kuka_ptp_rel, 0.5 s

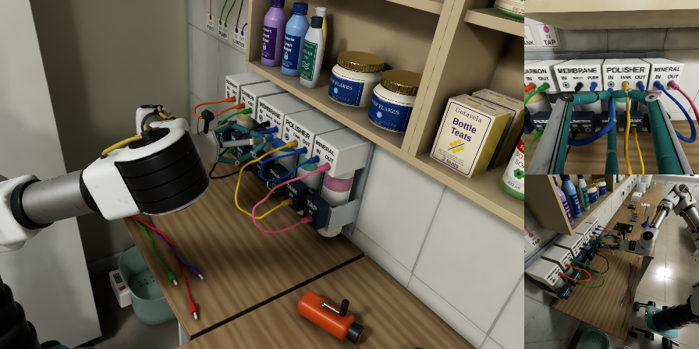R joints 130 43 -118 129 -158 76 47, 691 -146 278, 99 -2 -13, -8 -86 -51, 3, tips 0 -9 198, 6 3 198, -7 5 199. Torso joints 288. Base. Camera 126 -899 780, 51 67 -54, 82 -57 8

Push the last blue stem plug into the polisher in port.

PTP_REL {A1 -1.04, A2 -0.46, A3 -0.03, A4 -2.24, A5 -0.76, A6 -1.47, A7 -0.17}
GRIP(21.1)
